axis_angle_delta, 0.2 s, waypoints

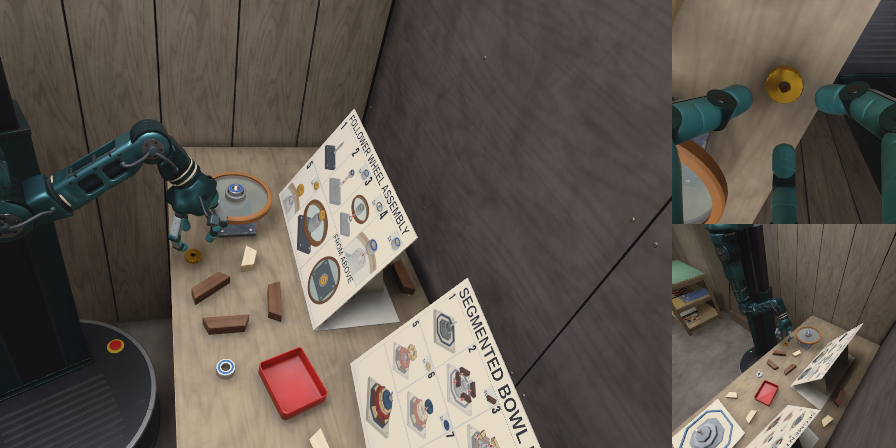R 151 336 74, 0 0 -100, -50 -86 0, 50, tips 0 -34 152, 29 16 152, -29 16 153. Base. Camera 868 11 876, -52 53 -67, 58 80 18

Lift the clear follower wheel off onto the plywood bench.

position: -0.6 1.1 4.2; rotation: -0.18 0.38 0.91 1.1; gripper: 5.7; thumb: 0.0 -0.3 0.0; index: 0.3 0.2 0.0; middle: -0.3 0.2 0.0
base: 0.0 0.0 0.0
